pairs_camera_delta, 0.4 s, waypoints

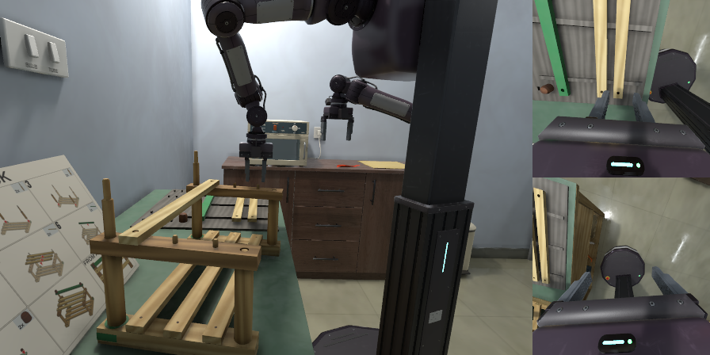R 284 -162 1231, -3 98 20, 93 -5 37, 110. L -37 2 1040, -3 98 20, 100 3 1, 42. Base. Camera 367, 3 -98 -21

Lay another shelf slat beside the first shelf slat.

R: position x=+0 y=+0 z=+0 | L: position x=-8 y=+25 z=+78 rotation rx=+0.2 ry=-1.1 rz=-0.1
